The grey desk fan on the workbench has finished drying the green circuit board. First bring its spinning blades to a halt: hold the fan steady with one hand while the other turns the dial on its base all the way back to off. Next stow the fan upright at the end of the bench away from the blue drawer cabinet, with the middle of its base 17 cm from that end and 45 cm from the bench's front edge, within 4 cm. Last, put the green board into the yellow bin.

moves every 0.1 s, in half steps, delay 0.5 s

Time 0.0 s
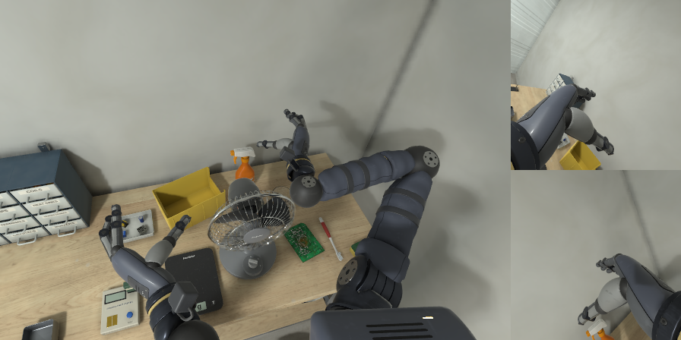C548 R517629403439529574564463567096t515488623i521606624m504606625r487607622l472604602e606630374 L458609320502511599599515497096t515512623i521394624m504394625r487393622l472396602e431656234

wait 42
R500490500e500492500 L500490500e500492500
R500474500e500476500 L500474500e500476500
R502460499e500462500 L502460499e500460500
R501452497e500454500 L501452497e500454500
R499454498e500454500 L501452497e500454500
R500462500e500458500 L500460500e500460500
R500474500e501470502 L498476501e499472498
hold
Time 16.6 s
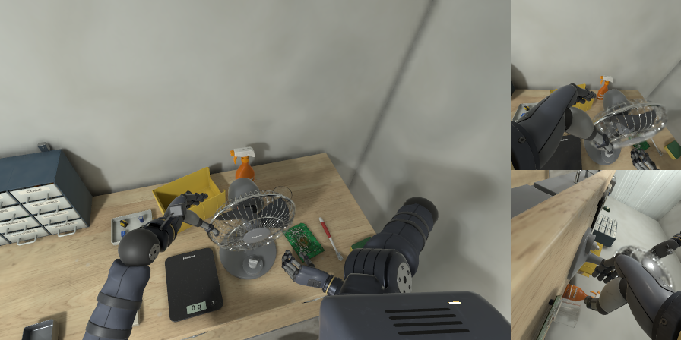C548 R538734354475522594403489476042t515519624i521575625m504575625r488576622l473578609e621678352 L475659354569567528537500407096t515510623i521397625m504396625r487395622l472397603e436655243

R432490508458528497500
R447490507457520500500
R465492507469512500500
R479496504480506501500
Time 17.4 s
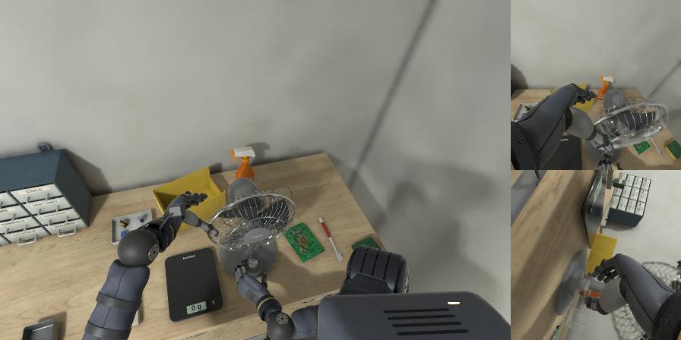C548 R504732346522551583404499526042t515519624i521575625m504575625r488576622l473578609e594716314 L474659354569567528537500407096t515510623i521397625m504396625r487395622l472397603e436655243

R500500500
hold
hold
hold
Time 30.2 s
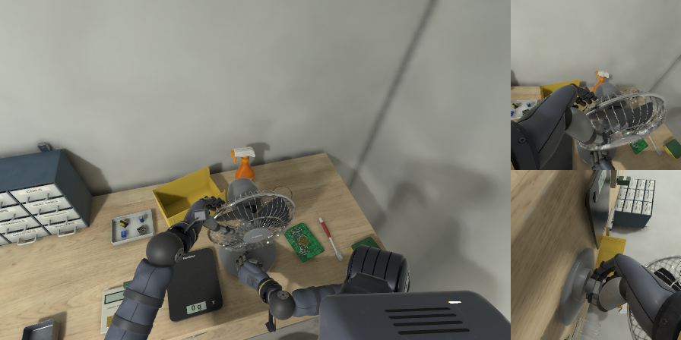C548 R506738355508556583401500510024t516528624i520566625m504567625r488561622l472563609e606707330 L484668357569567527537501407076t515497626i521406626m504405625r487404621l472409608e439660246

R506498504503448501500
R506498504501448502500 Lt501490500r500503500
R505498504502446504500
R504498503503446505500t502533486i501478492
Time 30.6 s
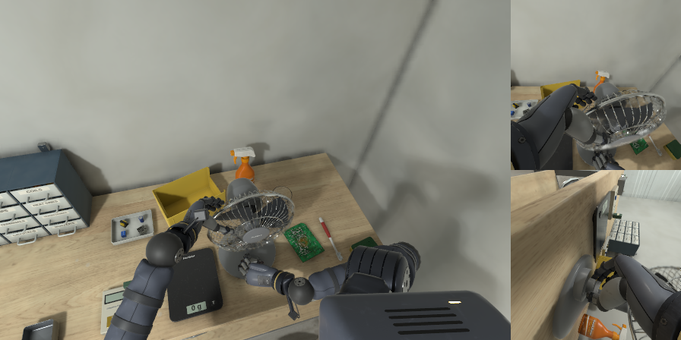C548 R506738355476555580404500471024t515528624i519566625m504567625r488560622l472563609e615688349 L484668357569567528537501407076t515497626i521406626m504406625r487404621l472409608e439660246

R505500504504448503500
R507500505504450503500e527548430
R508502507504450503500e507548452 Lt503488501
R506502508503448505500e486536487
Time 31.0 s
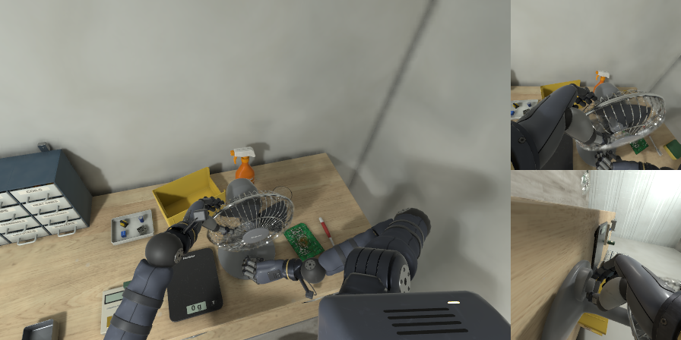C548 R506738355446554565423500436024t516529624i519567625m504567625r488560622l472563609e618672360 L484668357569567528537500407076t515497625i521406626m504406625r487405621l472409608e438660246

R505502509501448506500 Lr500503500
R502502508501448506500
R502502508500448504500
R502502508500448504500
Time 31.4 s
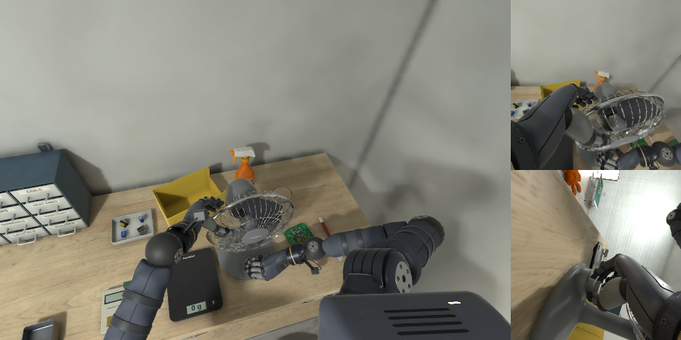C548 R506738355424551540453500412024t516528624i521566625m504567625r488560622l472563609e624679348 L484668357569567527536500407076t514498625i521407626m504407625r487405621l472409608e438660246

R499500507501456502500 Lt503487500i499501500
R501500506501464502500 Li500503501m501505500
R500500504501474502500
R501500502500484500500
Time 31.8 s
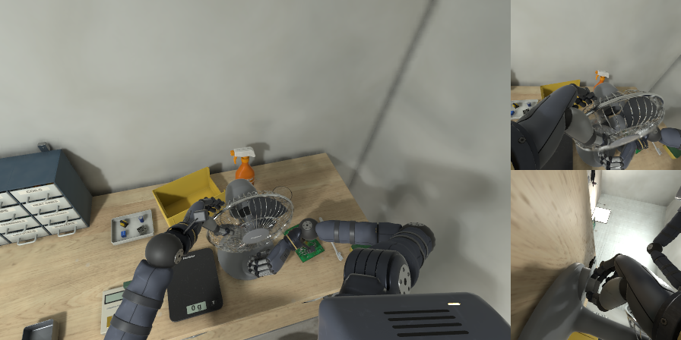C548 R507738356412547508491500400024t516528624i522566625m504567625r488560622l472563609e616683354 L484668357569567527536500407076t514498625i521407626m504407625r487406621l472409608e438660246

R503500501500492500500 Li500502500
hold
Lm500504500
hold
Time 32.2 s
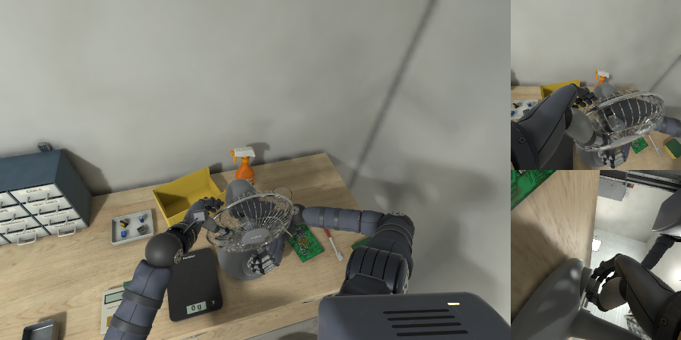C548 R507738356413546481522500402024t516528624i522566625m504567625r488560622l472563609e607684361 L484668357569567527536500407076t515498625i521407626m504408625r487407621l472409608e438660246

hold
Rt500534486m501487495
hold
Li500501500r501502501
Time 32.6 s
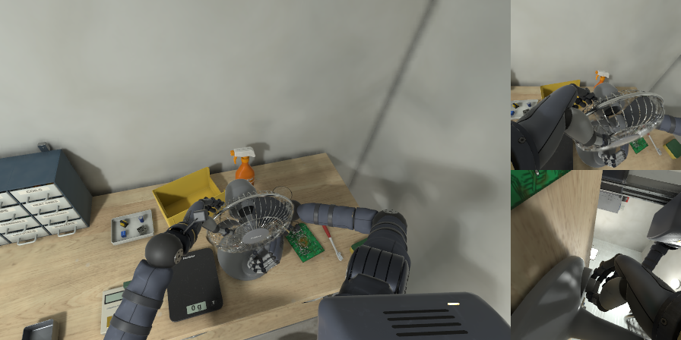C548 R507738356414546476527500404024t516528624i522566625m504567625r488560622l472563609e606684362 L484668357569567527536500407076t515498625i521408626m504408625r487407621l472409608e438660246

hold
Lt502487501
R502502504 Lr500501500
Lr500500499
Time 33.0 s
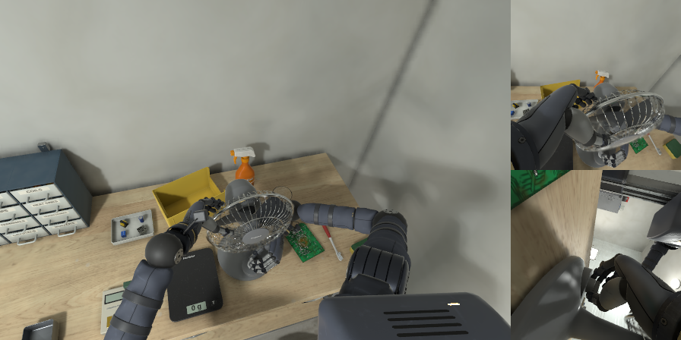C548 R507738356414546476527500404024t516528624i522566625m504567625r488560622l472563609e606684362 L484668357569567527536500407076t515498625i521408626m504408625r487407621l472409608e438660246

hold
Lr500501500
Lr500502501
R503500501 Lt503487501
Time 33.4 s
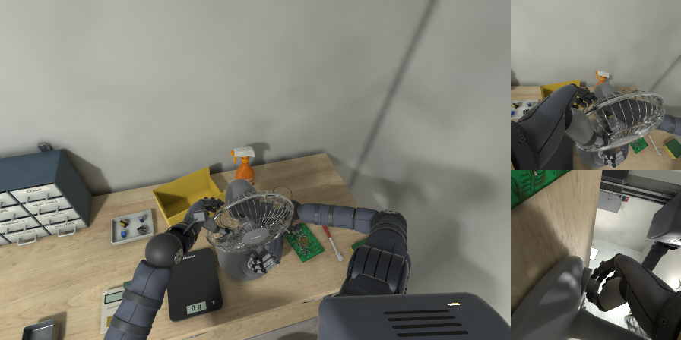C548 R507738356414546476527499404024t515528624i522566625m505567626r488560622l472563609e605685362 L484668356569567527536500407076t515498625i521407626m504408625r488407622l472409608e438660246

Lr500501500
hold
hold
hold
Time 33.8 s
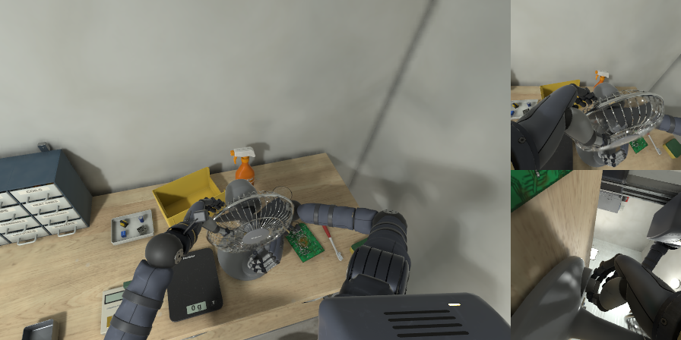C548 R507738356414546476527499404024t515528624i522566625m505567626r488560622l472563609e605685362 L484668356569567527536500407076t514498625i521407626m504408625r488406621l472409608e438660246

hold
hold
hold
hold
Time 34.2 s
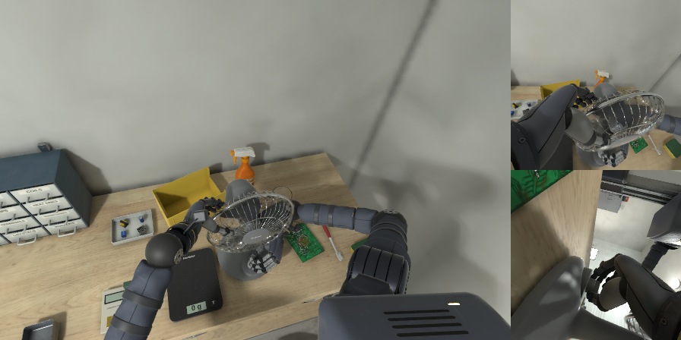C548 R507738356414546476527500404024t515528624i522566625m505567626r488560622l472563609e606684362 L484668357569567527536500407076t515498625i521407626m504408625r488406621l472409608e438660246

hold
hold
hold
hold
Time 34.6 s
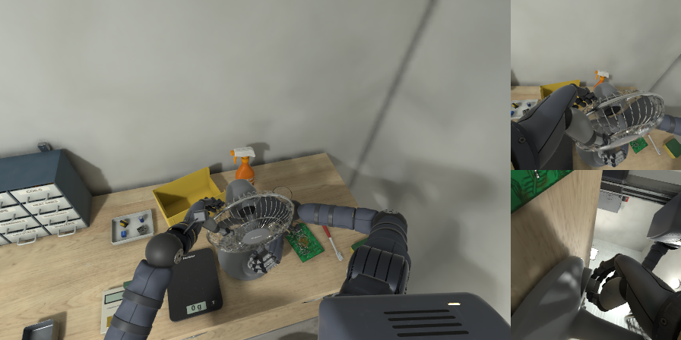C548 R507738356414546476527499404024t515528624i522566625m505567626r488560622l472563609e606684362 L484668356569567527536500407076t515498625i521407626m504408625r488406621l472409608e438660246

Lm500505499
hold
hold
hold
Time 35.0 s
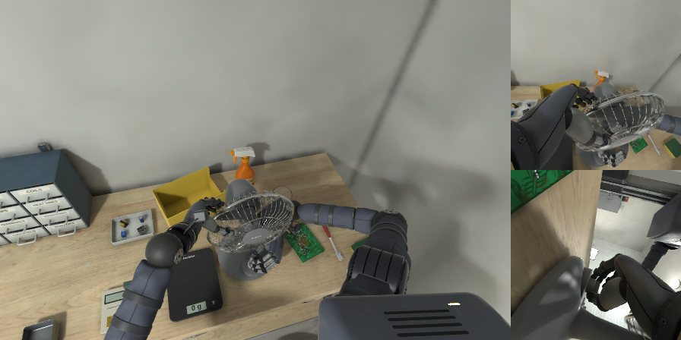C548 R507738356414546476527499404024t515528624i522566625m505567626r488560622l472563609e606684362 L484668356569567527536500407076t515498625i521407626m504408625r488406621l472409608e438660246

hold
hold
hold
hold
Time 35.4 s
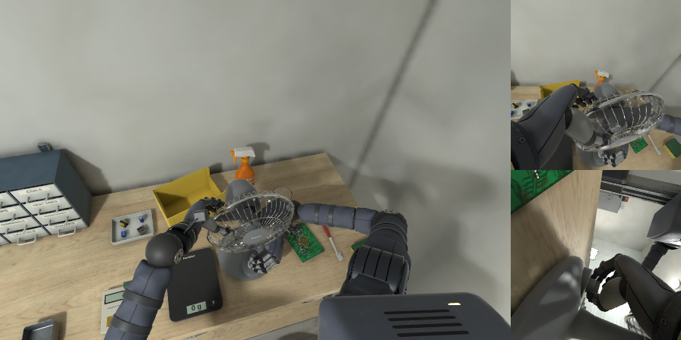C548 R507738356414546476527499404024t515528624i522566625m505567626r488560622l472563609e606684362 L484668357569567527536500407076t515498625i521408626m504408625r488406621l472409608e438660246

hold
hold
hold
hold
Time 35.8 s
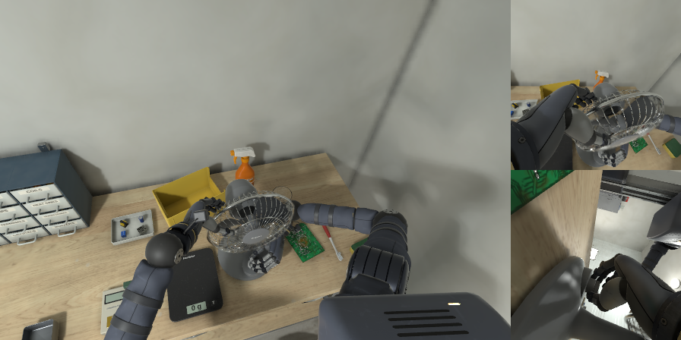C548 R507738356414546476527499404024t515528624i522566625m505567626r488560622l472563609e606684362 L484668356569567527536500407076t515498625i521408626m504408625r488406621l472409608e439660246

hold
hold
hold
Rt502534486m500486494 Lr500502500
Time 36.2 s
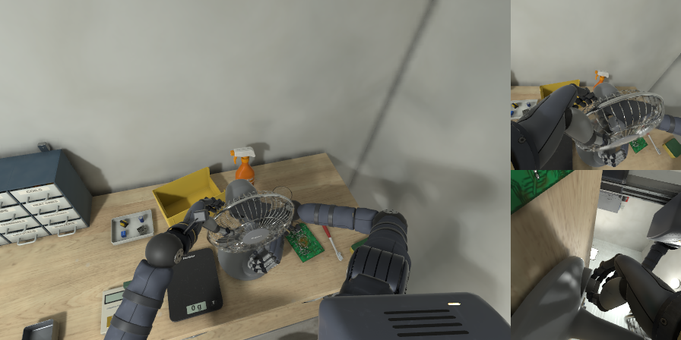C548 R507738356414546476527499404024t515528624i522566625m505567626r488560622l472563609e606684362 L484668357569567527536500407076t515498625i521408626m504408625r488406621l472409608e439660246

R501500502
hold
hold
hold
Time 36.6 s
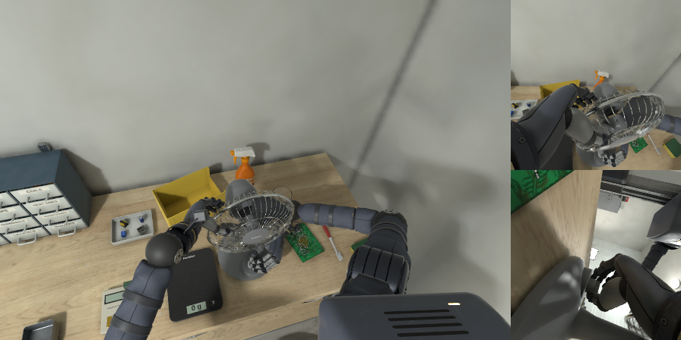C548 R507738356414546476527499404024t515528624i522566625m505567626r488560622l472563609e606684362 L484668357569567527536500407076t515498625i521408626m504408625r488406621l472409608e439660246

hold
hold
hold
hold
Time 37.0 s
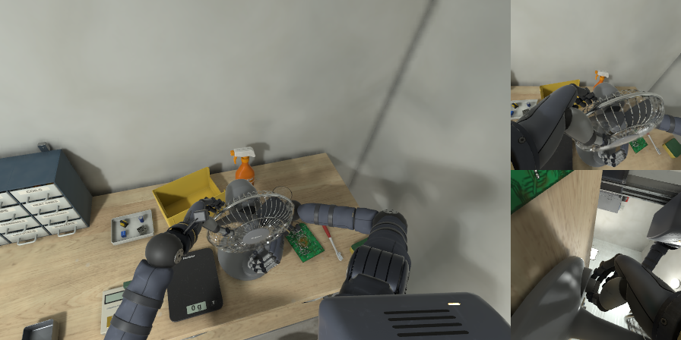C548 R507738356414546476527500404024t515528624i522566625m504567625r488560622l472563609e606684362 L484668357569567527536500407076t515498625i521408626m504408625r488407621l472409608e439660246

Lr499502500
hold
hold
hold
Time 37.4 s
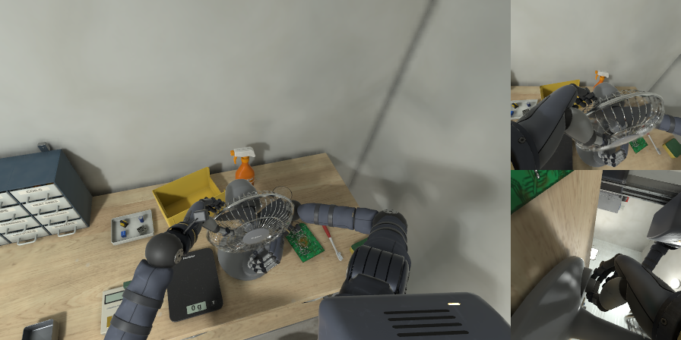C548 R507738356414546476527500404024t515528624i522566625m504567625r488560622l472563609e606684362 L484668357569567527536500407076t515498625i521408626m504408625r488407621l472409608e439660246

Lm501505500
hold
hold
Lr500502500
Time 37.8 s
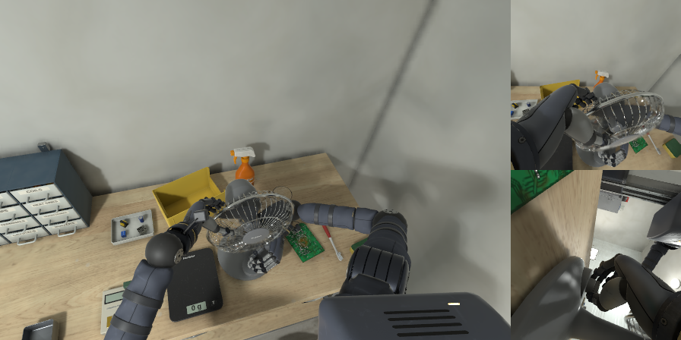C548 R507738356414546476527500404024t515528624i522566625m504567625r488560622l472563609e606684362 L484668357569567527536500407076t515498625i521408626m504408625r487407621l472409608e439660246

hold
Lm500505500
hold
L501500502500500500500
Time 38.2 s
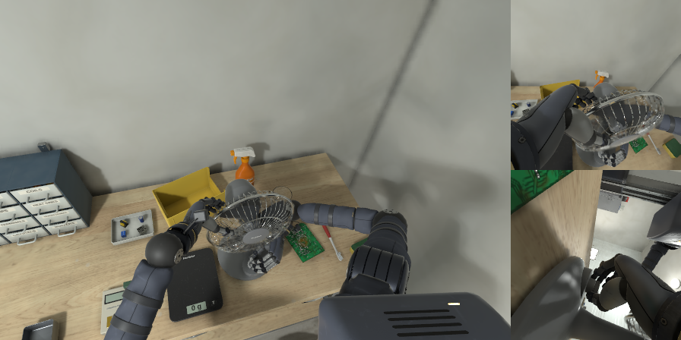C548 R507738356414546476527500404024t516528624i522566625m504567625r488560622l472563609e606684362 L484668357569567527536500407076t515498625i521408626m504408625r487407621l472409608e439660246

hold
hold
hold
Rt500521493i499487496m501491496 Lt501492500m500503500r500501500
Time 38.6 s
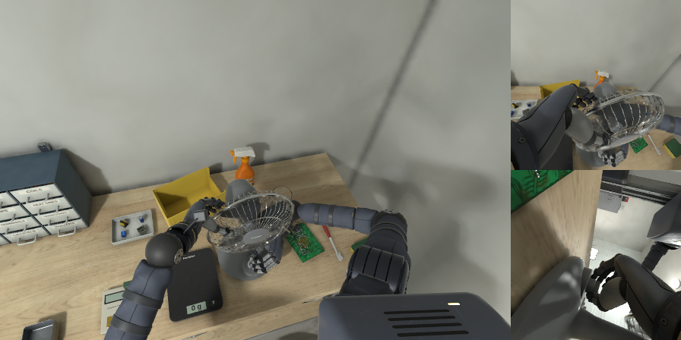C548 R507738356414546476527500404024t516528624i522566625m504567625r488560622l472563609e606684362 L484668357569567527536500407076t515499625i521408626m504408625r487407621l472409608e438660246

Rt500504499i500498499m500498499 Lt500499500i500501500m500501500r500501500
Rt500499500i500501500m500501500r500501500l500501500 L502500504t500501500i500499500m500499500r500499500l500499500
Rt500498500i500502500m500502500r500503500l500503500 Lt500502500i500497500m500497500r500497500l500498499
Rt500497500i500503500m500503500r500505500l500505500 L501500502500498500500t501503500i500495500m500496500r500495500l500496499
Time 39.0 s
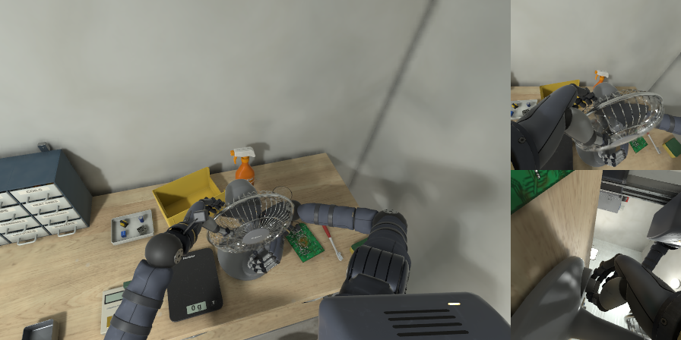C548 R507738356414546476527500404024t516528624i522566625m504567625r488560622l472563609e606684362 L484668356569567527536501407076t515498625i521408626m504408625r487407621l472409608e438660246

Rt500493500i500506500m500506500r500509500l500509500 Lt501506500m500491500r500491500l500493497
Rt500486500i500514500m500513500r500516500l500515500 Lt501509499i500492499m500488501r500491500l500487494
Rt500485500i500514500m500513500l500518500 Li500492498r501494500l500491495
Rt500490500r500512500 Lt500504499r501495500
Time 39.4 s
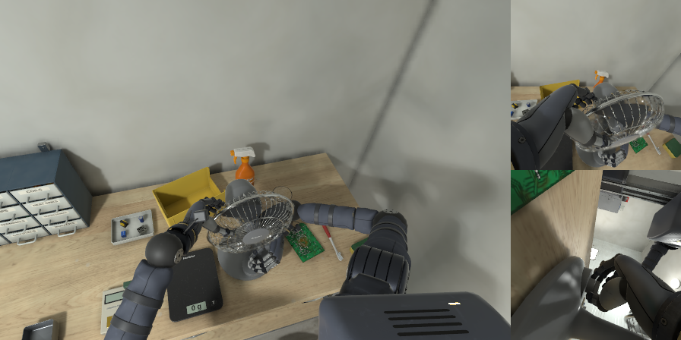C548 R507738356414546476527500404028t516526624i522568625m504569626r488561622l472564609e606684362 L485668357569567527536500407079t514501625i521407626m504407625r487407621l472408608e439660246

Rr500508500 Lt500502499i500497499
Ll500501501
Lt500501500
Rt499498500 Ll500500501
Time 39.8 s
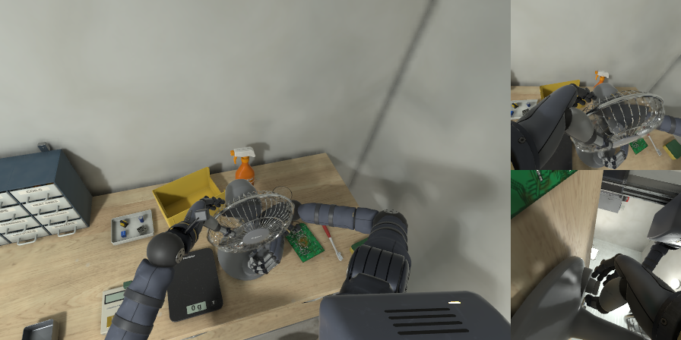C548 R507738356414546476527500404048t515516624i522578625m504579626r488574622l472577610e606684362 L485668357569567527537500407096t515509624i521399626m503396625r487397621l472398603e439660246

hold
hold
Rt499497500
hold
